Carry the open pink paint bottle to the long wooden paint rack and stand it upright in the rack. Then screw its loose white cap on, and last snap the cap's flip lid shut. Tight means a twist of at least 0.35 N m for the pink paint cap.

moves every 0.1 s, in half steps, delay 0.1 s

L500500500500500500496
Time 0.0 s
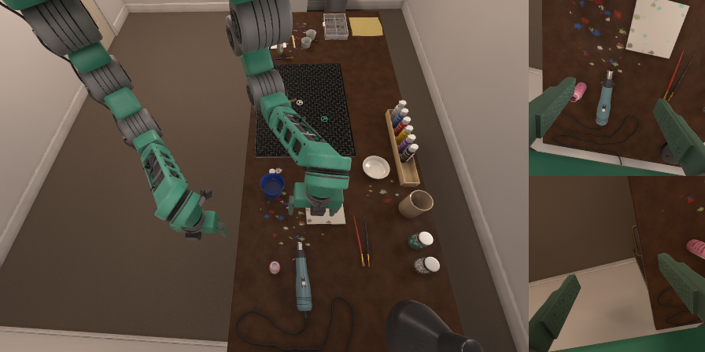C563 R448687296500600500600500495104e396652370 L526671306500600500600500495104e495636391

R476498490 L493500493500502500500
R439496474 L483502480500506500487e504508484
R402494463500502500500 L464504457500512500500e508514469
R385492461 L447506434500518500481
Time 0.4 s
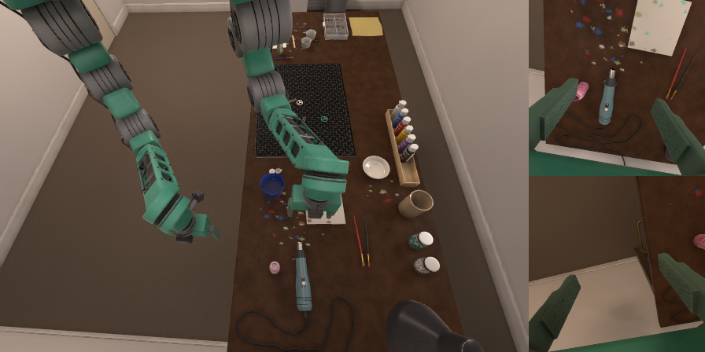C563 R437686291500600500600500494104e393652370 L522671302500600500600500491091e495638388

R374490464 L431506416500522500500
R368490469497500500500 L422506408500524500482
R360488478 L419506405500526500500
R356484485 L422506411499524501494
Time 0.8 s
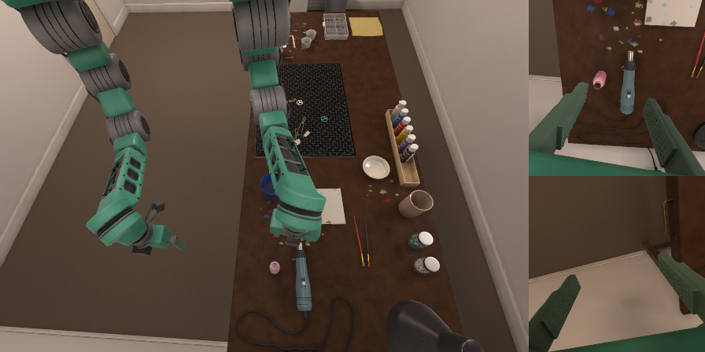C563 R410684285501600499600499494104e384653371 L508672284500600501597500474068e496638373

R357482495499502501500 L440506427497520500500
R363480503 L460504450497514500500
R369482512 L478502473
R379480516 L491500489
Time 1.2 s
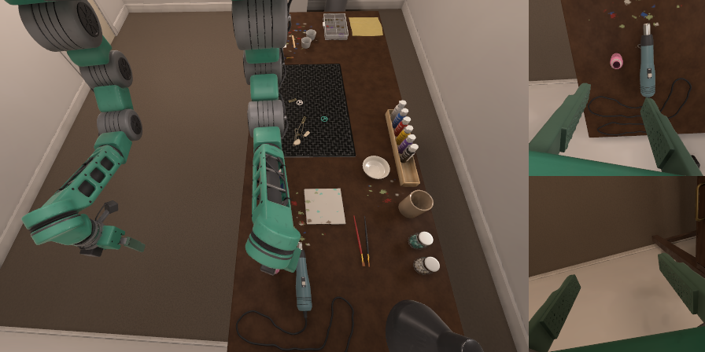C563 R381680285501600498600499493104e377652374 L498673273500600500593500464065e495637363

R390482521499502501500 L500500497500502500500
R401482524
R432486518
R469492509
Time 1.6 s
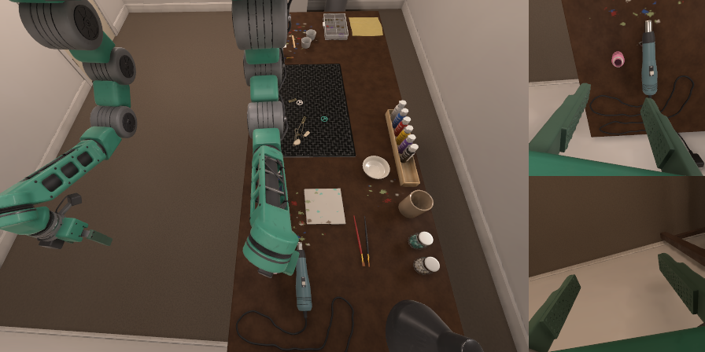C563 R362676289501600497600499492104e373650377 L498673272500600500593500463065e495637363

hold
hold
hold
R501502499
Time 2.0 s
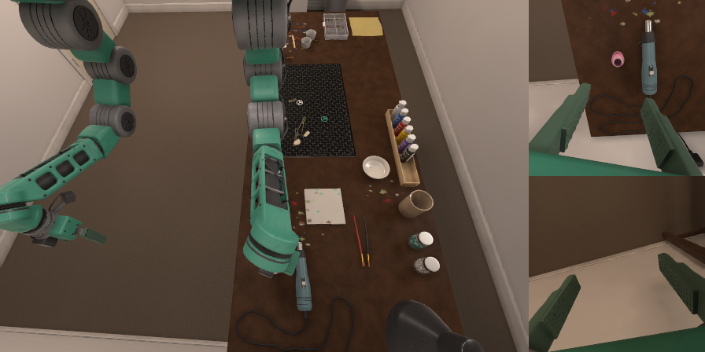C563 R361676289500600497600500492104e373650378 L498673272500600500593500463065e495637363

R500510500e500508500 L500508500e500510503
R500522500e500522500 L500524500e500524503
R500538500e500538500 L499540501e500538503
R500550500e500548500 L500550500e500548503
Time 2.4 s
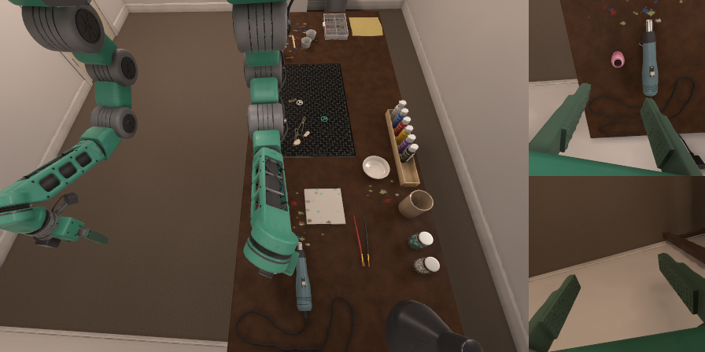C563 R361681289500600497600500492104e373654378 L498678272500600500593500463065e495641363

R500556500e500552500 L500554500e500552503
R500554500e500552500 L500552500e501552501
R500550500e500550500 L500548500e500550500
R499544499e500546500 L500546500e500548500
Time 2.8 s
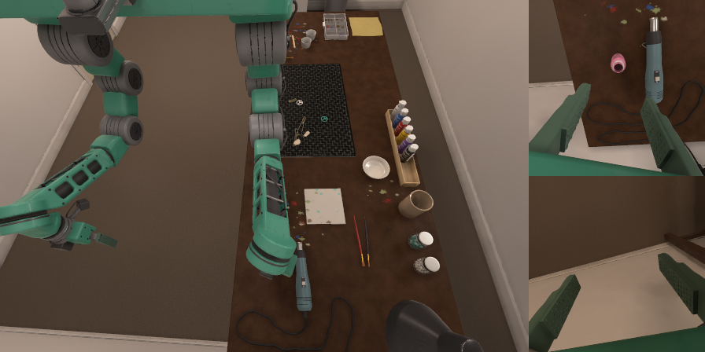C563 R361692289500600497600500492104e373665378 L498689272500600500593500463065e495652363

R500546500e500546500 L500548500e500546500
R500544500e500544500 L500546500e500544500
R500546500e500546500 L500546500e500544500
R500542500e500544497 L500542500e500544500
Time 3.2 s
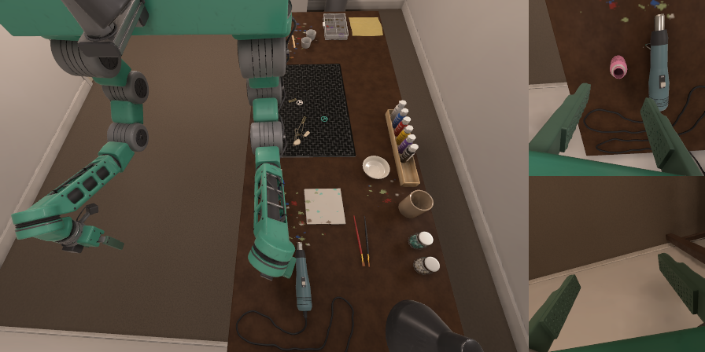C563 R361701289500600497600500492104e373674378 L498698272500600500593500463065e495661363

R500532500e500536497 L500532500e500540497
Re500520497 L500516500e500522500
hold
R500500500
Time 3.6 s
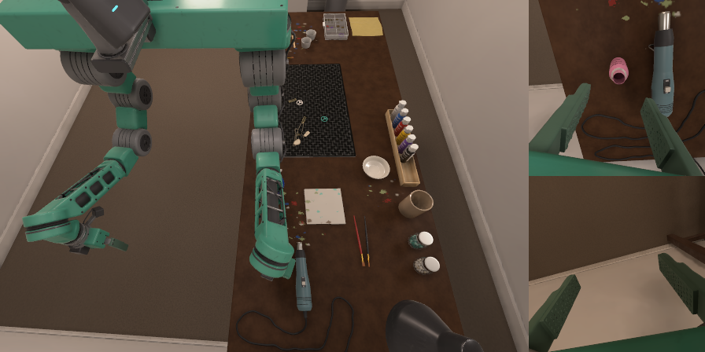C563 R361705289500600497600500492104e373679377 L498702272500600500593500463065e495666363

hold
R500502500 L500500500
hold
L501504501500500500497
L503520506
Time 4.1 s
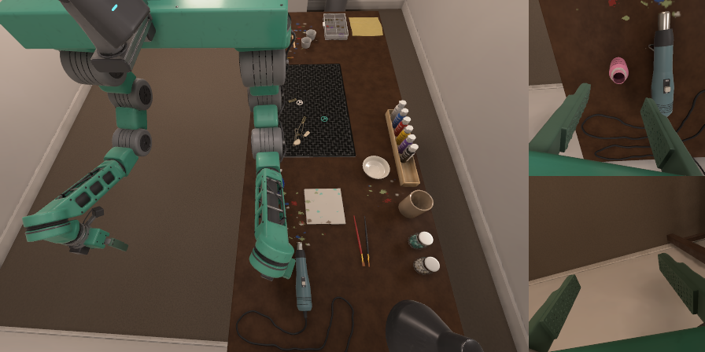C563 R361705289500600497600500492104e373679377 L498703272500600500593500463065e495666363

L504540510500500500490
L506566511
L504578510500500500492
L503580506
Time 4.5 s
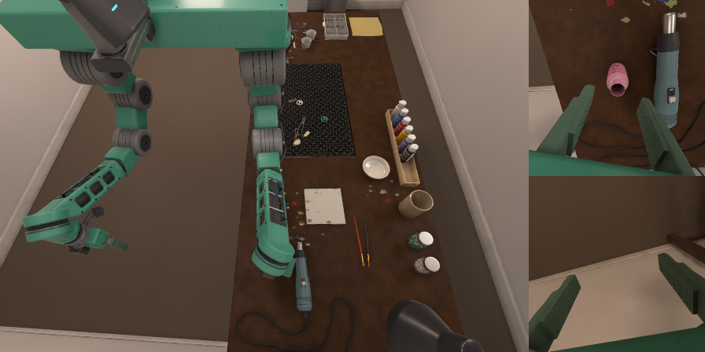C563 R361705289500600497600500492104e373679377 L499715274500600501593500463051e495672366

L501566501499500501495
L500550500
L500534500
hold
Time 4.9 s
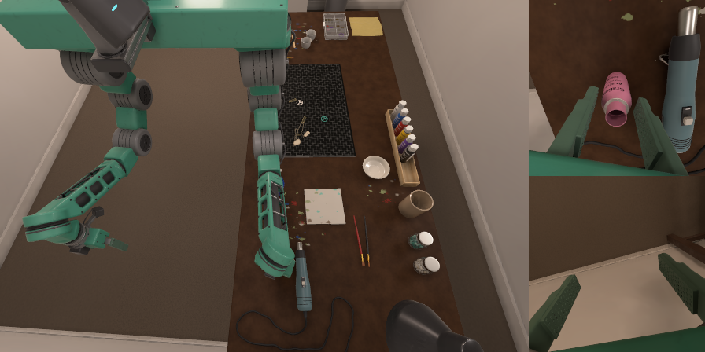C563 R361705289500600497600500492104e373679377 L499725275499600500593501463046e495676368

L500506500
hold
L500500500500500500485
hold
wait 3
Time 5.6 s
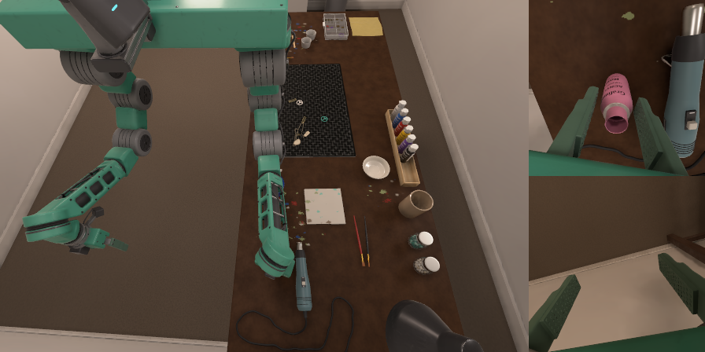C563 R361705289500600497600500492104e373679377 L499726275499600500593500463046e495676368

hold
hold
hold
hold
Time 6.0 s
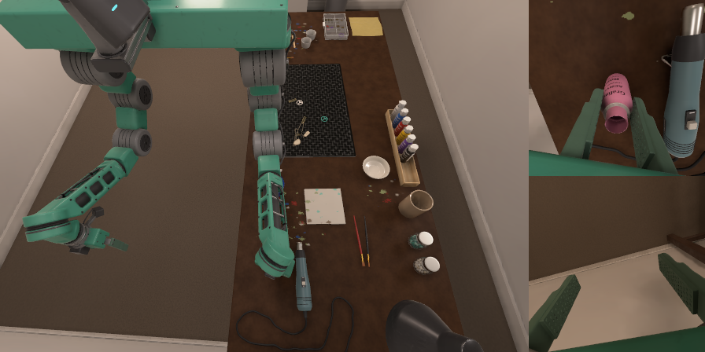C563 R361705289500600497600500492104e373679377 L499726275499600500593500463034e495676368

hold
L500488500
L500474500
L500452500
L500434500
L500414500
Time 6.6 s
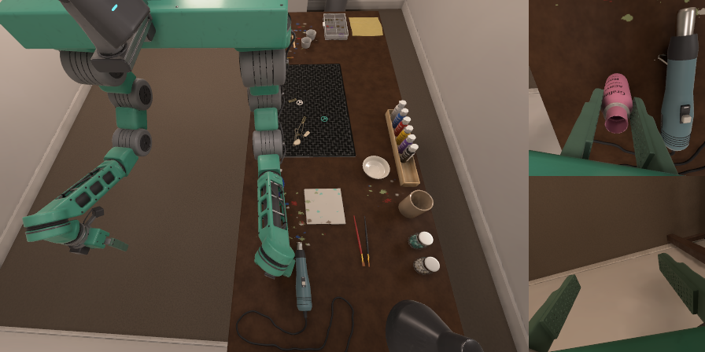C563 R361705289500600497600500492104e373679377 L499719275500600500593500463034e495674367

L500402500
L499408499
L500420500
L500442500501500499500
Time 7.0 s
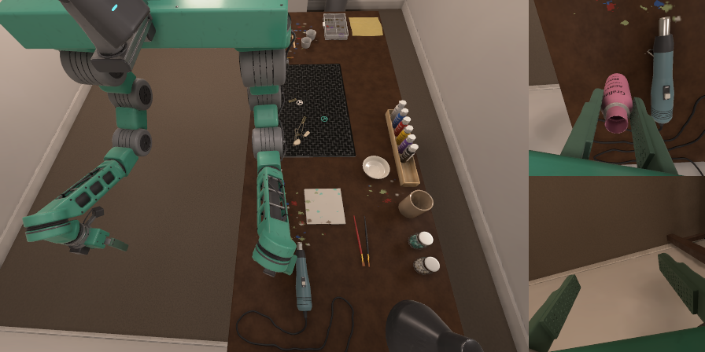C563 R361705289500600497600500492104e373679377 L499701275499600500593500463034e495666364

L500464500
Re500502500 L500482500e500482500
Re500504500 Le500488503
hold
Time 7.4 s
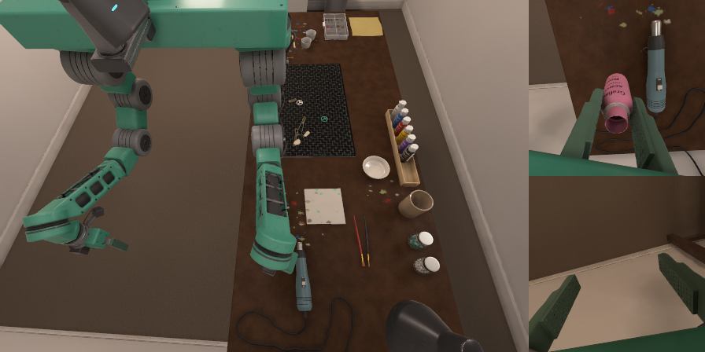C563 R361705289500600497600500492104e373679377 L499694275500600500593500463034e495662364

hold
hold
B500501503
B498503511
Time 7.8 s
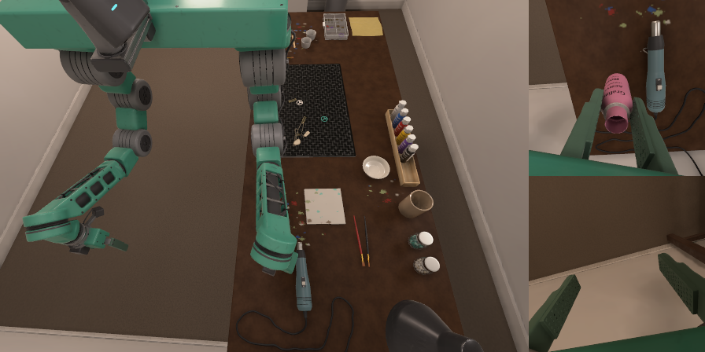C563 R361705289500600497600500493104e373680377 L499694275500600500593500464034e495662364

B496506523
B493510536
B491513548
B489516557
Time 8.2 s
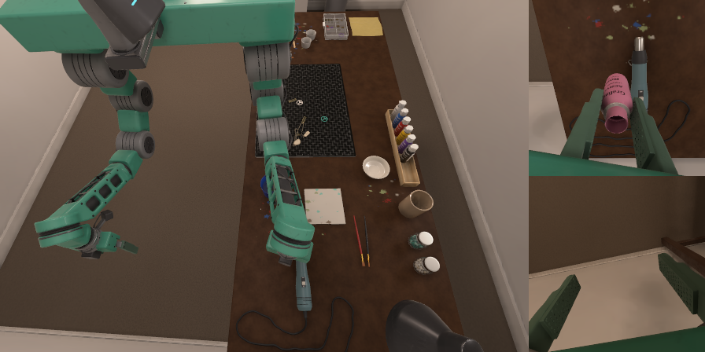C563 R379705284500600497600500505104e379680373 L518694287500600500597500475034e502662373

B488517565
B487519571
B486520576
B485521578
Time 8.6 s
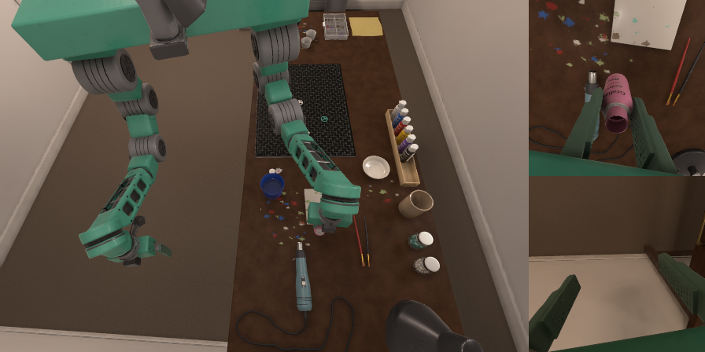C563 R408705280501600497597500523104e393679368 L544694309500600500600500493034e513662392

B485521578
B486519574
B487518569
B488517564
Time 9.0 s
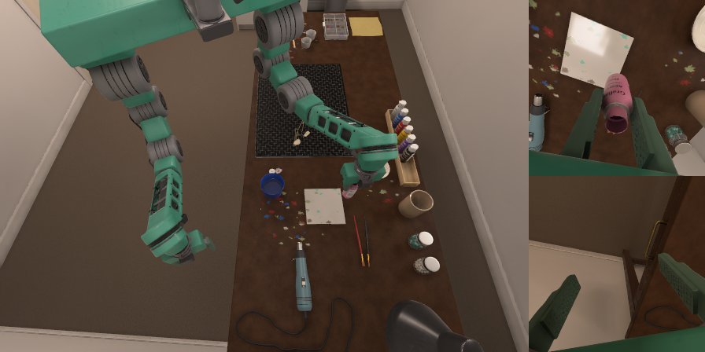C563 R443705283501600498590500544104e409679365 L570694341500600500599500516034e521662416

B490515556
B492512545
B494509534
B496505521
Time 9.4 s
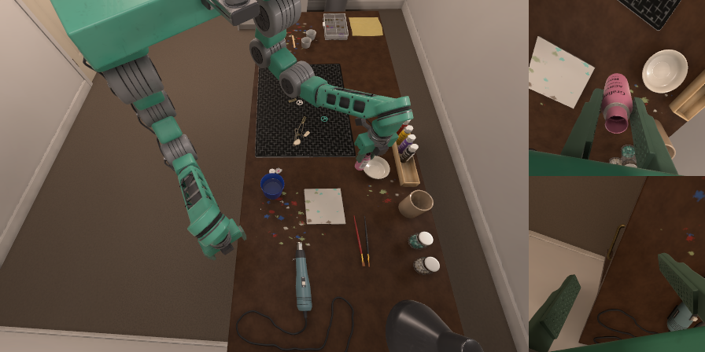C563 R465706289502600498582500557104e419679365 L582694365500600500595500530034e523662432

B498502510
hold
hold
hold
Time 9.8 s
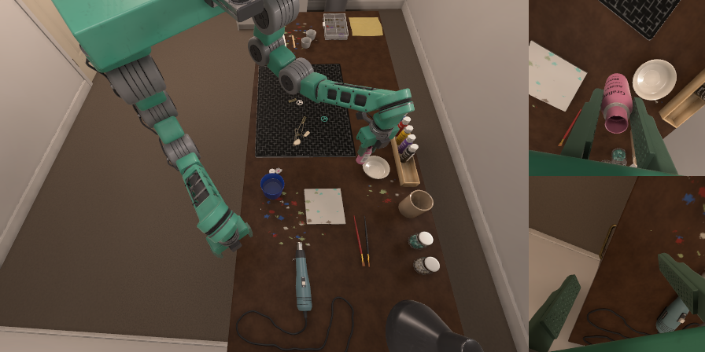C563 R467705290502600498581500558104e420680366 L582694367500600500595500531034e522662433

hold
L514500500500496500500
L533500498500490500500e517488491
L557498496500482500500e532484481
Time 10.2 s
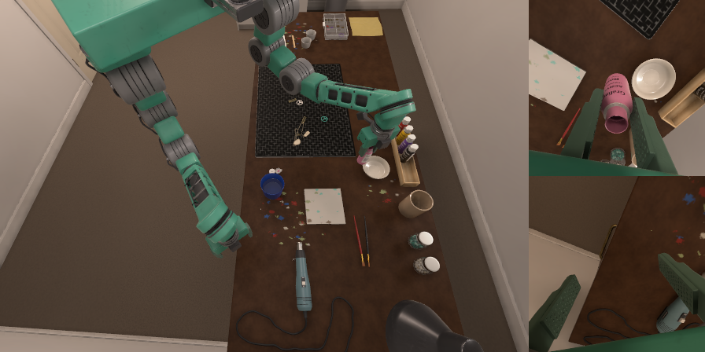C563 R467705290502600498581500558104e420679366 L585694367500600500594500534034e524661432

L578498495500476500500e546484472
L603500494500468500500e565484465
L622498493499462499500
L631498494499460499500
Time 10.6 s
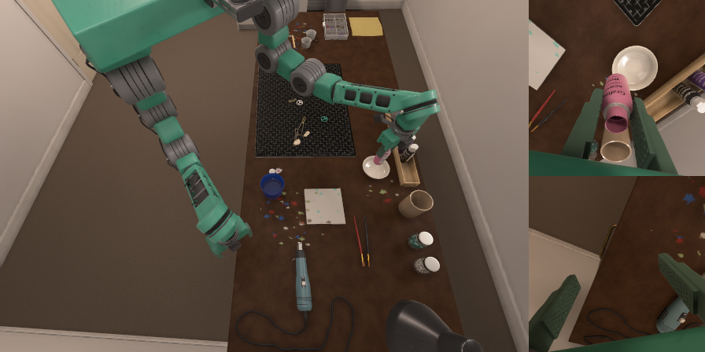C563 R467705290502600498581500558104e420680366 L605694366499600500585500553034e537657426

L633500493499460499500
L629502494499460499500
L617506494500464497500
L592522494500472497500
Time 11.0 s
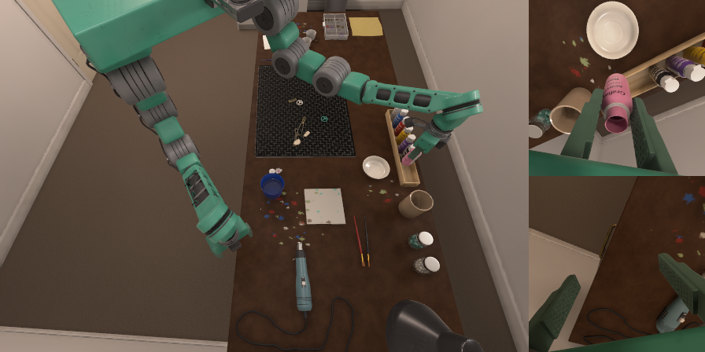C563 R467705290502600498581500558104e420680366 L633695365499600501565500576034e555649418

L564542495499480499500
L534566497499488499500
L516574498
L503568500
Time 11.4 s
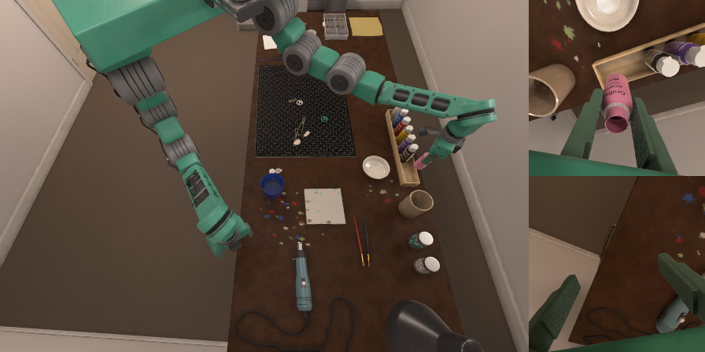C563 R467705290502600498581500558104e420680365 L640706365500600500559500580034e561648416

L500548500
L501522499
hold
hold
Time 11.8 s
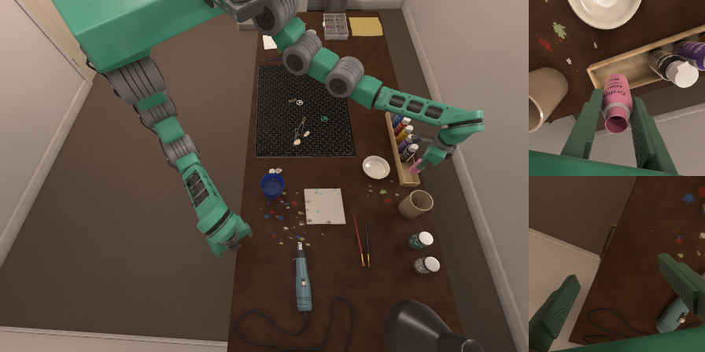C563 R467705290502600498581500558104e420680365 L640712365500600500560500580034e561650417

hold
L499518501
L497536503
L496552504
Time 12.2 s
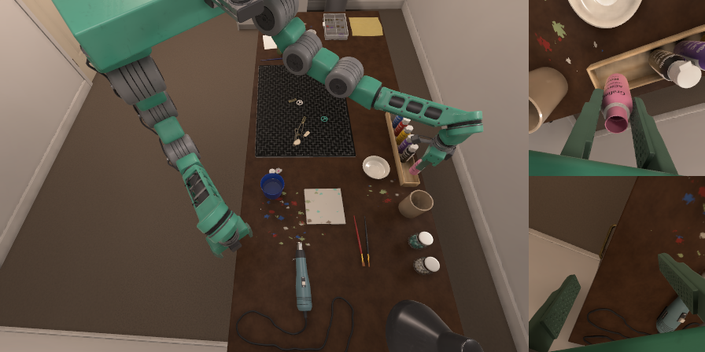C563 R467705290502600498581500558104e420680365 L640716365500600500560500580034e560651417

L499550501
L501542501
L501528499500500500514
L501514499
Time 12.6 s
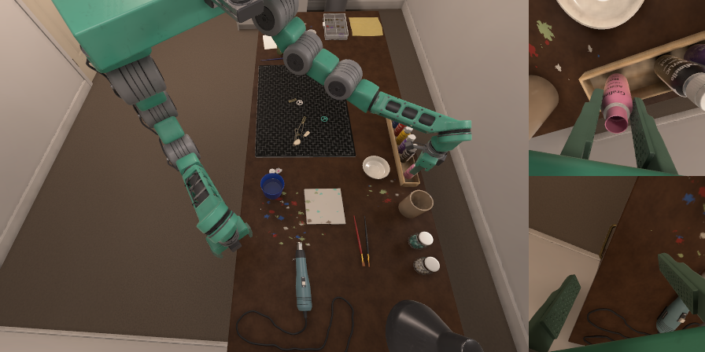C563 R467705290502600498581500558104e420680365 L640724365500600500559500580034e561653417

hold
hold
hold
hold
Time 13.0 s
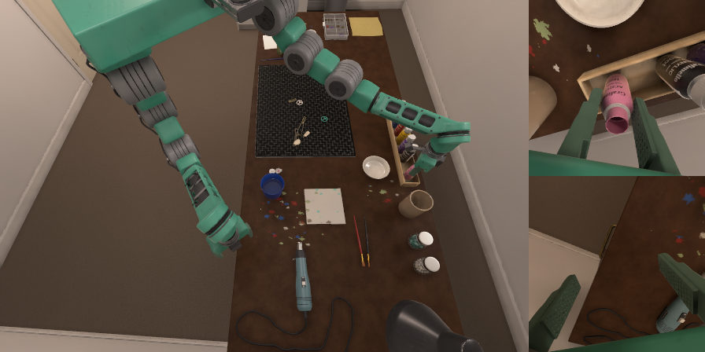C563 R467705290502600498581500558104e420680365 L639725365500600500560500580044e561653417

hold
hold
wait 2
L500482500
L500462500
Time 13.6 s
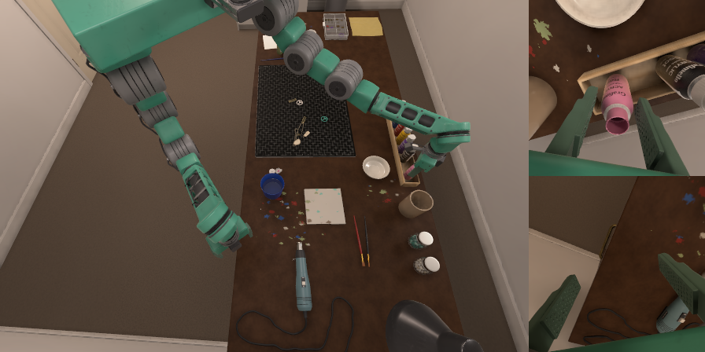C563 R467705290502600498581500558104e420680365 L639723365500600500560500580048e561653417

L500438500
L496426501500504500500
L480434500500522500500
L460460503500542500500
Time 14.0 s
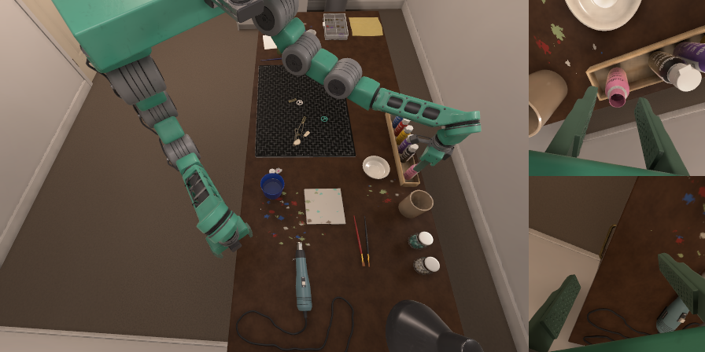C563 R467705290502600498581500558104e420680365 L638710365501600500564500577048e559652418

L434486505501566501500
L417496505501588501500
Re500502500 L402500506501604501500e430534526
Re500504500 L400502506501608501500e425526531
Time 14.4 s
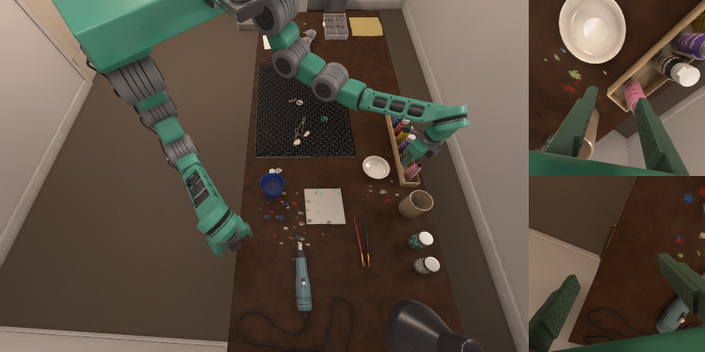C563 R467706290502600498581500558104e420680365 L622708366501600500596500529048e547660422

L395502507501610501500
L395504507501610501500
L397502506501610501500
L397502506501614501500
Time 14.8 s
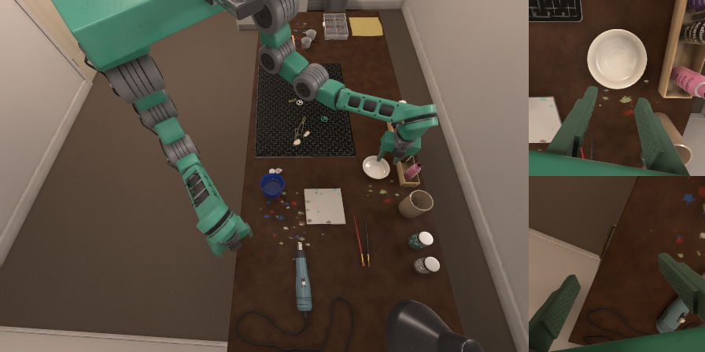C563 R467705290502600498581500558104e420680365 L601708367501600500589499454048e532664429

L395502507501612501500
L395502507501612501500
L394502506501612501500
L395502507501612501500
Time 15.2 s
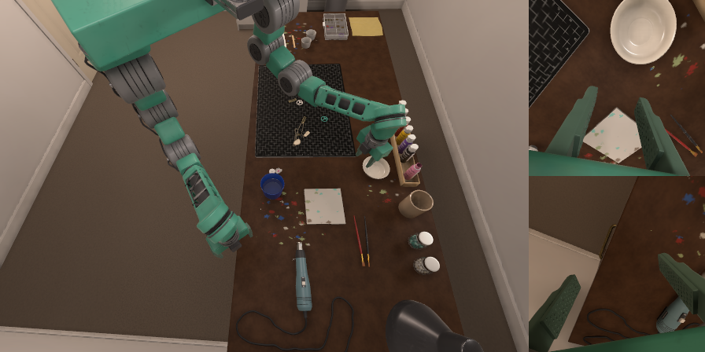C563 R467705290502600498581500558104e420680365 L580708369501600500529500404048e518666438

L397502506501610501500
L398502507501610501500e454508544
L397502506500612503500e458512546
L397502506500612503500e464510546
